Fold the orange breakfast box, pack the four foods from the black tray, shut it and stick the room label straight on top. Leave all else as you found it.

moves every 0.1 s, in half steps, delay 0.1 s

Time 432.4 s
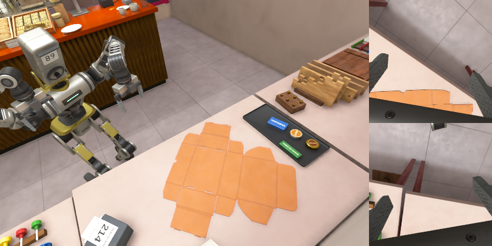C546 R332635408500600500558500581110e264597391 L420648436500600500558500581110e398605503

hold
R500496500 L500496500
R500484500e500484500 L500484500e500484500
R500468500e500466500 L500468500e500466500
R500454500e500456500 L500454500e500456500
R500446500e501454502 L500446500e498456496
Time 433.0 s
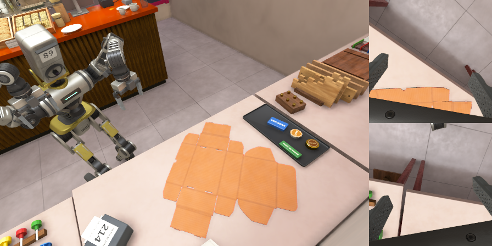C546 R332629408500600500558500581110e264591391 L420641436500600500558500581110e398599503

R500448500e501454502 L500448500e497456497
R500456500e500458500 L500456500e500458500
R500462500e500458500 L500462500e501458502
R500460500e500458500 L500460500e500458500
R500460500e500458500 L500460500e500458500
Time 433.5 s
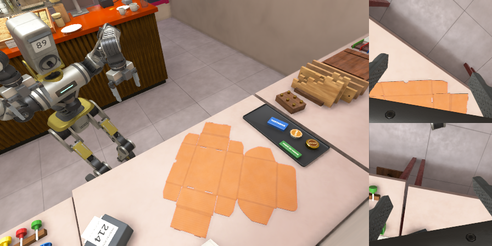C546 R332615408500600500558500581110e264579391 L420628436500600500558500581110e397588503

R500462500e499460498 L500462500e501460502
R500472500e498462496 L500472500e503462503
R500486500e498478496 L500486500e503476503
hold
hold
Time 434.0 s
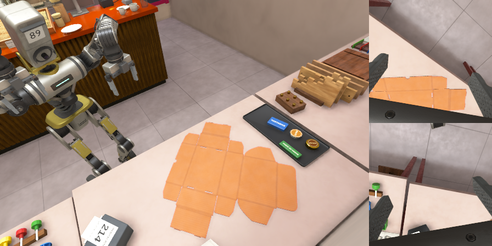C546 R332611408500600500558500581110e264572391 L420623436500600500558500581110e398580503

hold
hold
hold
B506500508
B519500522
L504502500 B533501538
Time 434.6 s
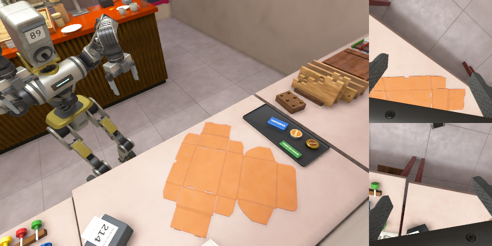C546 R336610407501600500556500583110e269572388 L423622437501600500556500583110e400580504

B545502552
R504502500 B554503562
B559504568
R504500500 L503500501 B560504569
B557504567
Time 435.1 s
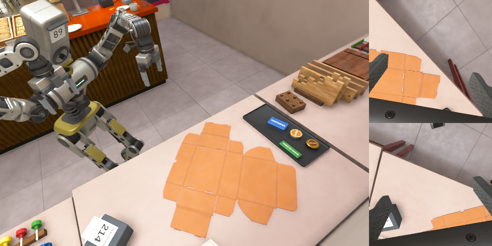C546 R380611403500600500536500593110e318572369 L457623452500600500536500593110e419580512

B550503559
B540502547
B527501533
B513500516
R493498499 L495498498 B507500500
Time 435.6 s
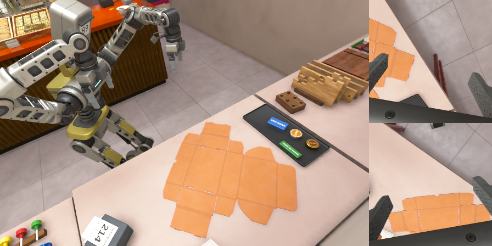C546 R409611406500600500521500598110e353572363 L478623466500600500521500598110e430580520

B514500486
B529499475
L507504497 B543499465
B553498457
B559497452
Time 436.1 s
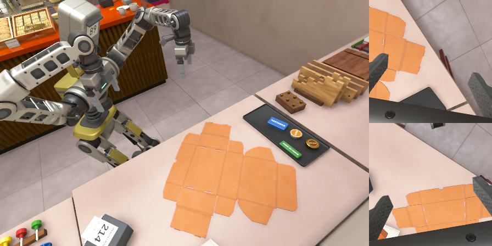C546 R417611396500600500531500595110e358572359 L492623449500600500531500595110e451580506

R499500498 B562497450
L501502497 B561497450
B557498453
B549498459
R498500501 B539499468
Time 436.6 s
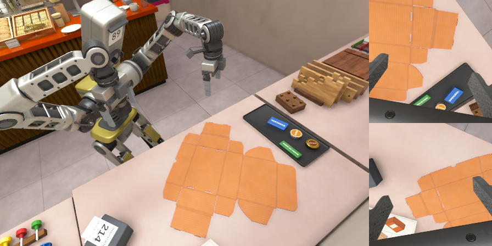C546 R434611374500600500548500588110e368572350 L518623412500600500548500588110e486581478

B526499478
L497498503 B512500490
R499498503 L498498505
hold
hold
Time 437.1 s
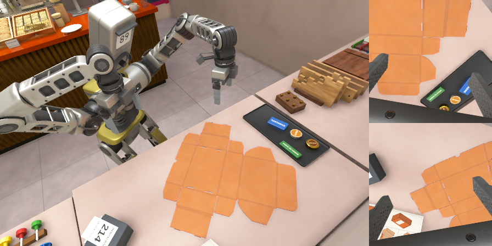C546 R436610371500600500551500586110e370572348 L521623407500600500551500586110e493580472

L501500497
hold
hold
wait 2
R499500498
R499500494502502499500
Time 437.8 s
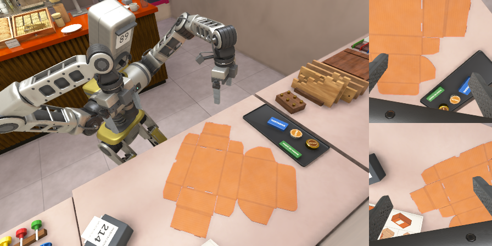C546 R436611371500600500551500586110e370572347 L521623406500600500551500586110e493580472

R498500486503506497500
R496502478505510496500e482510495
R493504470505512496500e475512494
R492504464506516493500e471518489
R489506457509518491500e466524485
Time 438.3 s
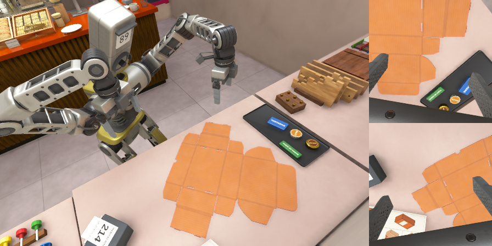C546 R435611364505600504559494581110e365576345 L521623406500600500551500586110e493580472

R487510449511520491500e461532483
R486516445513522490500e459538482
R483522444515522489500e458544480
R482528442517524490500e457550478
R482536442520524491500e460558476
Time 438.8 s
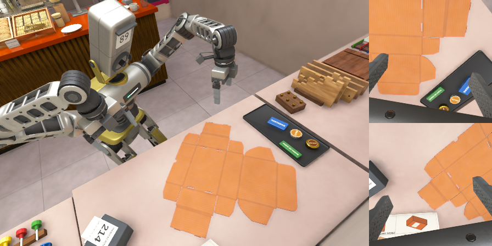C546 R431616350516597515572478566110e354587340 L521623406500600500551500586110e493580472

R485546443522522490500e462566476
R487556449524520491500e467572476
R492564458527518492500e473578475
R498572466528516494500e481584473
R507580477528512494500e490586474
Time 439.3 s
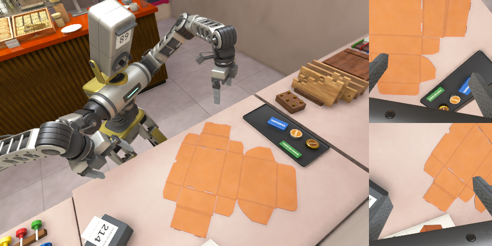C546 R428630338528591532579460546110e346607333 L521623406500600500551500586110e493581472

R516588491529508496500
R525590506528504498500e517588475
R536592521529500500500e527588477
R543590535527494501500e537588476
R550586547524490500500e548582480
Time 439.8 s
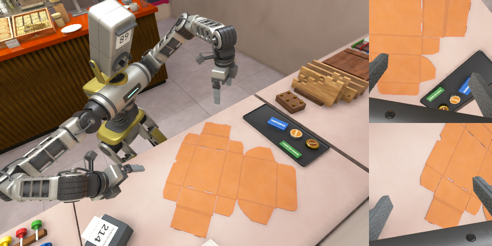C546 R435653339531578554580447530110e351631326 L521623406500600500551500586110e493580472

R559578556518484501500e564576481
R566576558512480501500e578572484
R572568557504478500500e589562488
R575562553497476499500e600548492
R578554545488474499500e604534496
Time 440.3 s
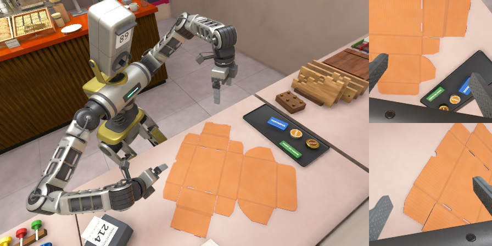C546 R452673353520571567574444537110e373649323 L521623406500600500551500586110e493580472

R579546538481472498500e608518501
R579538532474472496500e608504505
R576532527470474496500e604492510
R571524520466474498500e599480514
R567518516463474497500e592474519
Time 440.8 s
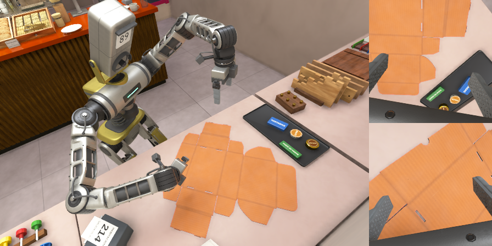C546 R475685363504586552558456568110e402649324 L521623406500600500551500586110e493581472

R563510513463478497500e585470522
R557504509463480497500e575468525
R550500503465480496500e566464524
R546496499467482495500e557462524
R540492497470486496500e548464524
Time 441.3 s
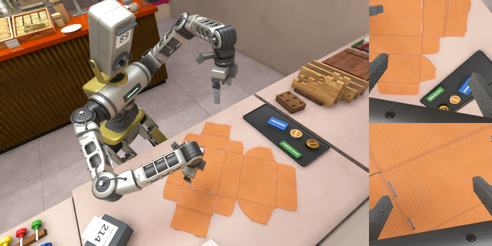C546 R488686365499597524543479588110e422640331 L521623406500600500550500586110e493581472

R534490498472488497500e541466523
R527490496477490497500
R522492494481494498500
R516492497486496498500
R510496498
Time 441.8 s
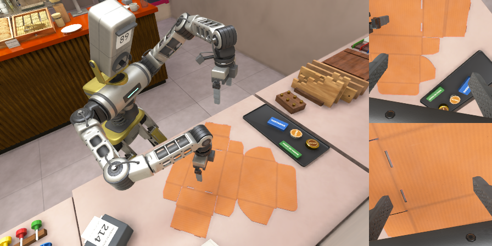C546 R496684364500600501535499594110e430634336 L521623406500600500551500586110e493581472

R504498500497498499500
hold
hold
R498528501500500500481 L488532512500498500488
R497558499500500500466 L474564525500496500473
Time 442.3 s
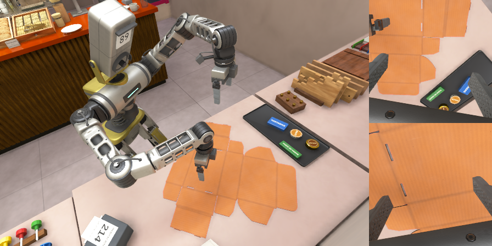C546 R497684364501600500534500594107e430635336 L521623407500600500550500586107e493581473

R498574501 L467584533500494500500
R500572500 L464588536500492500485e513500551
R500564500 L459592536500492500500e510502546
R500552500 L459592536500494500486e511508539
R500542500 L462594537501494502500
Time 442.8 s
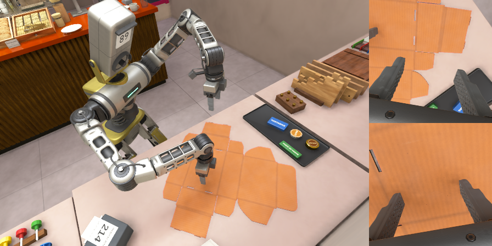C546 R497703364500600500534500594076e430643337 L510649417501600500545500590054e497582487

R500530500500500500497 L462594537501494502485e522530529
R500518500500500500497 L461592535500494500500e523532527
R498520501501500502497 L463594535500494500485e523534520
L466594536500494500500e526542519
L463592535500494500486e530552517
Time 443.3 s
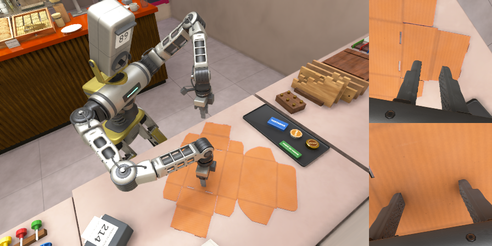C546 R497705364500600500534500594075e430644338 L500674427501600500539500592024e503591493

L463590535501494502500e531560514
L467588533501494502490e529564511
L471578529500494500500e524556509
L475564522500494500500e519552509
L484536514e511536506
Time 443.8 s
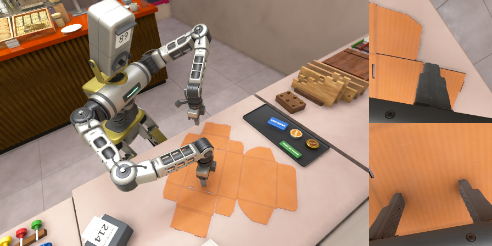C546 R497705364500600500534500594075e430644338 L491694434500600500535500594000e510606495

L495512504
hold
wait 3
L504502498
hold
hold
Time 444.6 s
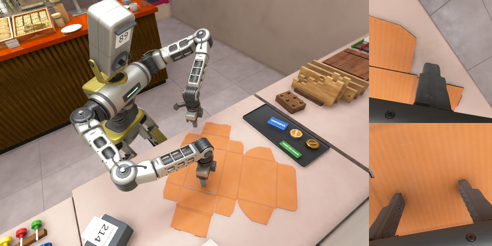C546 R497705364500600500534500594075e430644338 L490697436500600500534500594000e511608495

hold
L500520496
L499540494
L498544492e510534482
L498534490e509538491
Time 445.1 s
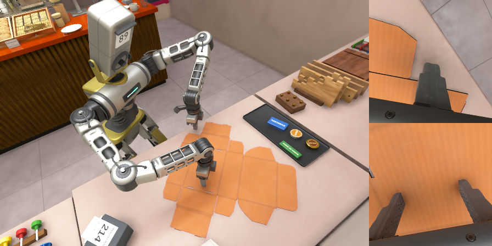C546 R497705364500600500534500594075e430644338 L490704435500600501534499594000e512612493

L497518488e506526493
L496506486
L493504481
L493504475498500501500
hold
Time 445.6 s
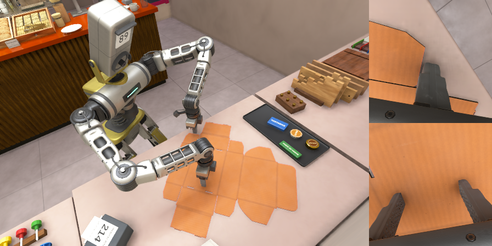C546 R497705364500600500534500594074e430644338 L488705431500600501534499594000e513616489

L499502489
L499498489
L499494489
L500484491
L500474491
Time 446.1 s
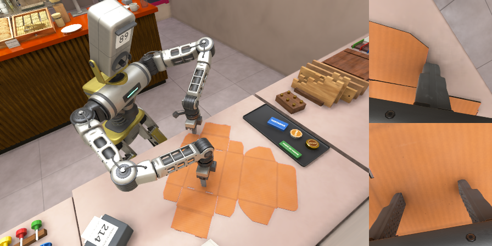C546 R497705363500600500533500594073e430644337 L488704431500600501534499594000e512615489

L500466487
L497460479
L493458470
R497520503 L491458462
L489466452
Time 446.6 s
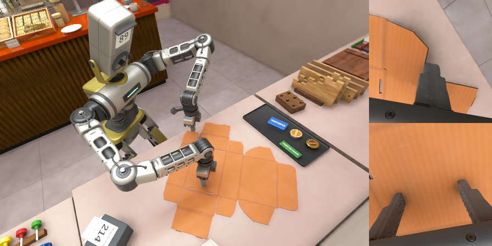C546 R497705363501600500533500594072e430644337 L486693425500600501534499594000e511610487

L486478445
R497520503501500502503 L485498439e491494442
L483516444
L485526452
L488534459
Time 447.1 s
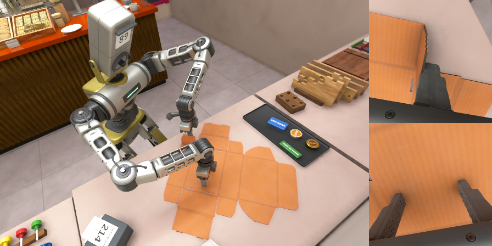C546 R497705363501600500533500594073e430644338 L481694411500600500534500594000e509610473

L490536465
L490544469
L492538473
L495536480
L498532490
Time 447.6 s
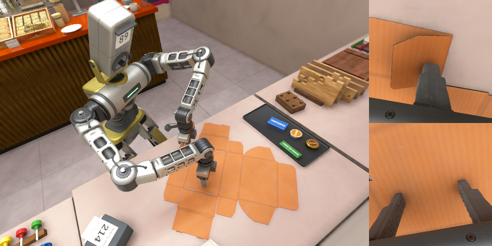C546 R497705363501600500533500594073e430644338 L479703405500600500534500594000e508617463

L500520496
L503498501
L505476511
L511454528
L517448541
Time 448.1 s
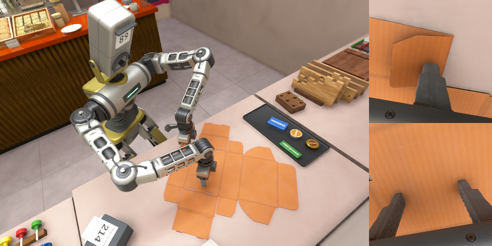C546 R497705363501600500533500594073e430644337 L480699407500600500534500594000e509614467

L521464556
L530482565e509476573
L554496559
L577504544
L590510529
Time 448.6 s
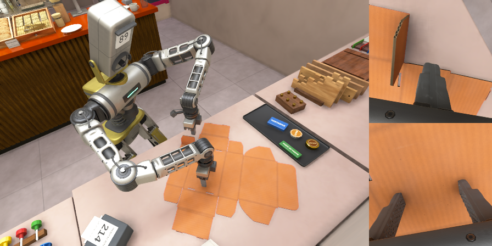C546 R497705363501600500533500594073e430644337 L492694422500600499534501594000e511610486

L593512516
L594514503
L594514490
L595516481
L594516479
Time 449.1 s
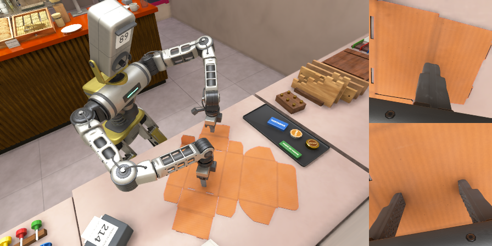C546 R497705363501600500533500594073e430644337 L519698422500600500534500594000e513616489

L594516479e502516466
L592514480e502522462
L587514480e500526462
L578514484
L548508489
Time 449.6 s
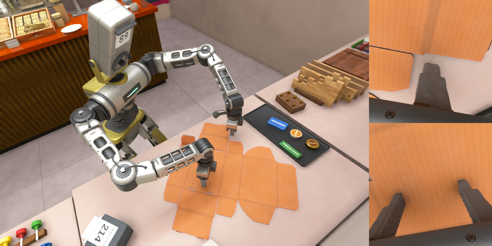C546 R497705363501600500533500594073e430644338 L540701417500600500534500594000e513623480

hold
hold
hold
L502520495
L499536489
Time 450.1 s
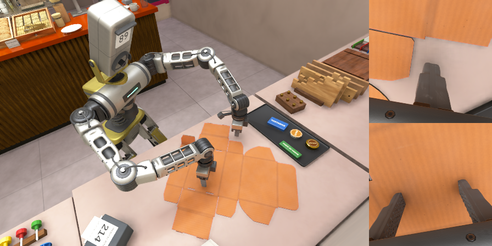C546 R497705363501600500533500594073e430644338 L542702416500600500534500594000e513624478

L496530486
L498510486
L495504480
L492504477
L494502483
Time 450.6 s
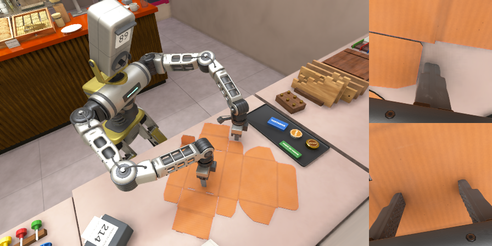C546 R497705363501600500533500594073e430644338 L540705412500600500534500594000e512626474

L498502490
L499498494
L499494494
L499484494
L497474493
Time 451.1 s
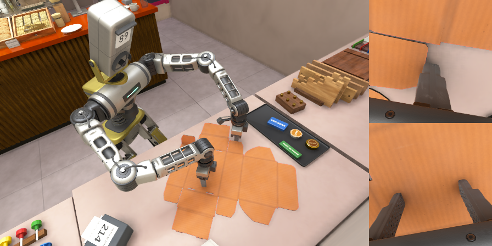C546 R497705363500600500534500594074e430644338 L540704412500600501534499594000e512626474

L496466486
L493462481
L489460472
L487460462
L482468451
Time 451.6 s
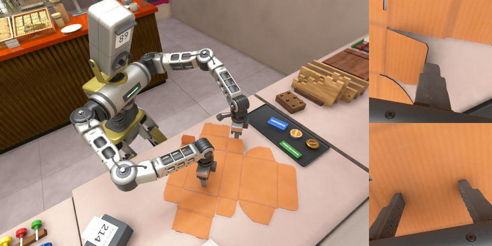C546 R497705363501600500534500594074e430644337 L539694408501600501533499594000e511621471

L479480444
R498520505 L477502440
L481516445
L485528452
L488536459
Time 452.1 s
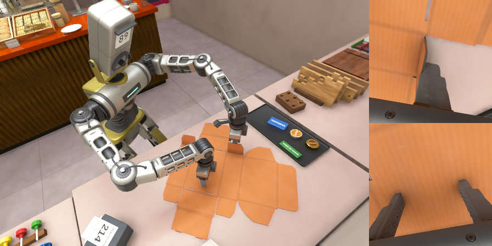C546 R497705363500600500534500594075e430644337 L534694394500600500534500594000e507624459

L490538465
L490536469
L493538475
L495538480
L497534488
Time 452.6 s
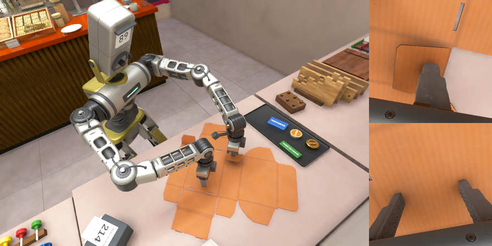C546 R497705363501600500534500594075e430644338 L531704386500600500534500594000e503631450

L499522494
L501500502
L505476511
L510456526
R495514503501500502492 L517448543e525456546
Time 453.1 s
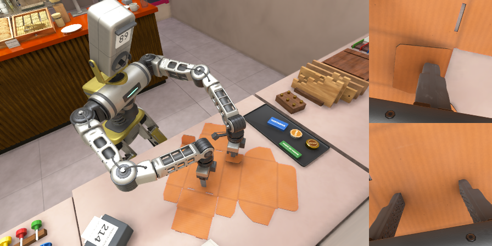C546 R497705363501600500534500594075e430644338 L532699389500600500534500594000e505628454

R487488495 L522464558e526458561
R471462485501498502467 L519480564
R448456463 L477490555
R420478446500500500475 L429494533500500500523
R407494437 L405504500
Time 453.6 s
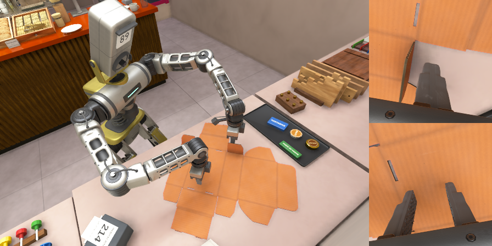C546 R483698355500600500534500594016e419641329 L526693402500600499534500594016e510619470

R407498437500500500484 L406514473500500500540
R409502436 L418522445501500502533
R410508438 L431528431501500502534
R417516444 L447538437
R425522453 L460546452
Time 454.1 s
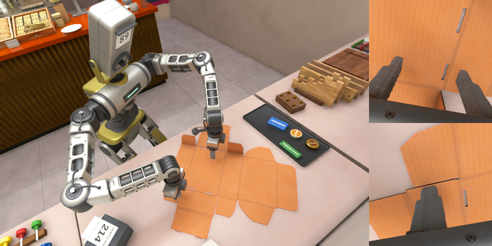C546 R460700339500600500533500594000e393639320 L507701388500600500533500594074e506621458

R450532472 L479548474
R473536490 L493542490e492520484
R493526503 L502526499
R502510510 L501526502
R508504518
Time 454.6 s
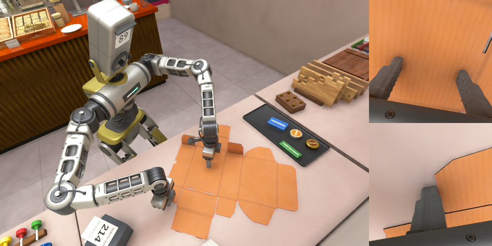C546 R455705337500600499533500594000e385640320 L505705386500600500533500594074e504624453

R510502522
R511502524
L498526501
hold
hold
R512498512
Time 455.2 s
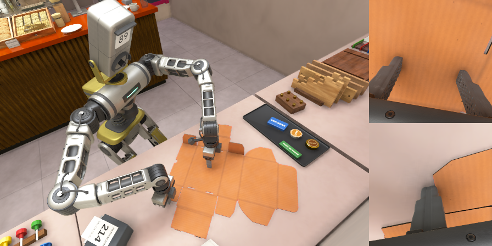C546 R455705339499600498534502594000e387641320 L506705386501600500534500594075e504624453

R512494512
R511484510
R511474510
R512466516
R515460522
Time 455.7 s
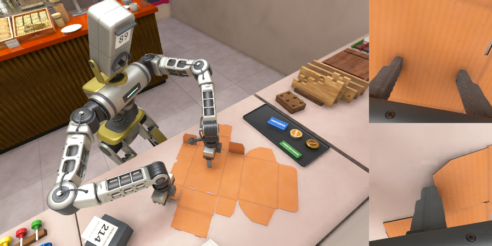C546 R455700340499600498534502594000e387639320 L506705386501600500534500594074e504624453

R517460532e517480499
R520462539e522486501
R523470549e532490503
R526482556504502498500e537500505
R526504561504514498500e543506507
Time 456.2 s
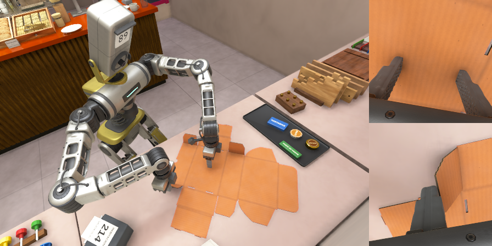C546 R459691350499600499534501594000e394636320 L506705386501600500534500594074e504624453

R522516554504530498500e539510508
R519526546502538499500
R518532538500540500500
R513538534500538500500
R513538529502538499500
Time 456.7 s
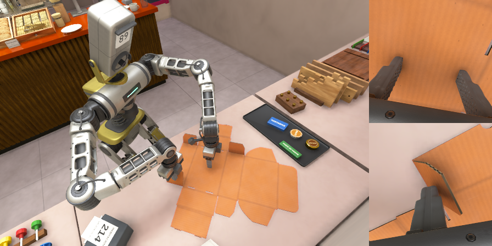C546 R463697362500600499562500578000e403640323 L506705386501600500534500594074e504624453

R511538524502540499500
R508536516500540500500
R505530511500538500500
R504520505500538500500
R504502498503540501500
